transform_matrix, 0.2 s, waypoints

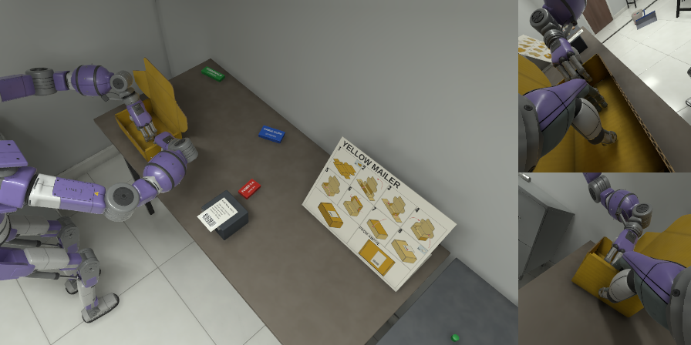R 546 -113 836, -1 34 -94, -1 94 34, 5, tips 16 46 123, 21 65 124, 4 66 123, -12 66 121. L 540 30 828, 0 6 -100, 0 100 6, 53, tips 15 -14 124, 21 -82 126, 4 -81 126, -13 -80 122. Base. Camera 206 -1082 2026, 38 45 -81, 76 -65 0
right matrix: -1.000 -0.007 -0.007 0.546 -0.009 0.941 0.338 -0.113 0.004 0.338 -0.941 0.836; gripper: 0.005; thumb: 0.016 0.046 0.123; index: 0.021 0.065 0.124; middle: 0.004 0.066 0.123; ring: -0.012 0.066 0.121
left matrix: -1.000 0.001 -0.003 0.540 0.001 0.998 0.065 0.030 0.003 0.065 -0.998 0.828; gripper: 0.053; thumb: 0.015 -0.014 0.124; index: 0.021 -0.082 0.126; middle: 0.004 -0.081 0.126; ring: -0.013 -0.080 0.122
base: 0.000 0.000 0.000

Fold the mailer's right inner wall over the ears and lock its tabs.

right matrix: -1.000 -0.007 -0.002 0.573 -0.007 0.939 0.344 -0.112 0.000 0.344 -0.939 0.837; gripper: 0.000; thumb: 0.019 0.072 0.109; index: 0.020 0.052 0.120; middle: 0.004 0.060 0.121; ring: -0.012 0.062 0.120
left matrix: -1.000 0.001 0.002 0.568 0.001 0.998 0.069 0.030 -0.002 0.069 -0.998 0.826; gripper: 0.052; index: 0.021 -0.080 0.126; middle: 0.003 -0.083 0.126; ring: -0.012 -0.080 0.122
